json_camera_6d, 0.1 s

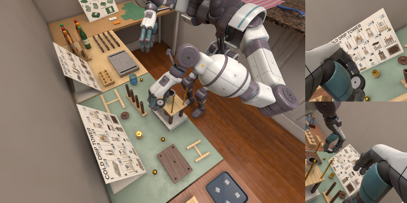R -23 -303 788, -8 81 59, -32 54 -78, 73, tips 21 11 153, 34 104 154, 10 104 154. L 34 1 697, 3 58 81, 79 -52 34, 40, tips 22 -25 153, 30 -86 155, 5 -86 155. Base. Camera 861, -4 -58 -82
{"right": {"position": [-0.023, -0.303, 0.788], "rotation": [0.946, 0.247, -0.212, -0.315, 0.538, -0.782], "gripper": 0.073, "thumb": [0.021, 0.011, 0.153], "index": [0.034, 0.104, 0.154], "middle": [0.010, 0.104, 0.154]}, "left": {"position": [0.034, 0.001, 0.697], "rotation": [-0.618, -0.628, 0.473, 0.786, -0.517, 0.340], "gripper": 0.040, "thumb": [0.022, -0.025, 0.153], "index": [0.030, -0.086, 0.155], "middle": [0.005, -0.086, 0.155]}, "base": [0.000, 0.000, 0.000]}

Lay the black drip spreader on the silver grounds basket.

{"right": {"position": [-0.023, -0.303, 0.788], "rotation": [0.946, 0.247, -0.211, -0.315, 0.537, -0.782], "gripper": 0.072, "thumb": [0.022, 0.012, 0.153], "index": [0.034, 0.104, 0.154], "middle": [0.010, 0.105, 0.154]}, "left": {"position": [0.055, -0.053, 0.696], "rotation": [-0.597, -0.644, 0.478, 0.801, -0.504, 0.322], "gripper": 0.026, "thumb": [0.023, -0.046, 0.148], "index": [0.030, -0.074, 0.151], "middle": [0.006, -0.077, 0.152]}, "base": [0.000, 0.000, 0.000]}
